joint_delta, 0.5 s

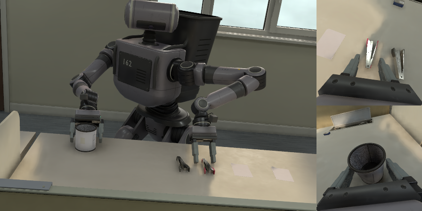R joints 62 -8 -69 64 -145 38 22, 565 204 37, 55 69 -47, 77 -63 -1, 94. L joints 68 113 -88 132 -139 65 90, 299 563 19, 38 51 -77, 79 -61 -1, 55. Torso joints 209. Camera 1315 1185 612, -72 -62 -33, -68 73 10

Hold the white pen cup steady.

R500500500500500500500470 L498499498500496501501452
